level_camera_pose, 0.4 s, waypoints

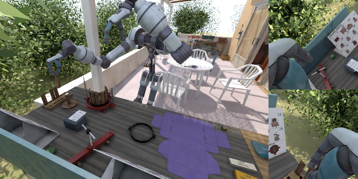R -642 409 950, -8 98 -15, -99 -10 -11, 3, tips 22 46 152, 29 69 154, 6 68 154. L -110 110 803, 0 100 0, 67 0 75, 119, tips 21 14 152, 30 -130 154, 6 -130 154. Base. Camera 743, 2 49 87, 100 -4 0
R339602487492598485401490489003t500500500i500500500m500500500 L473527451500600500567500575119t500500500i500500500m500500500 B500500500

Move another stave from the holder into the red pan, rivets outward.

R376599485499599483414491450000t502514495i500491497m500495497
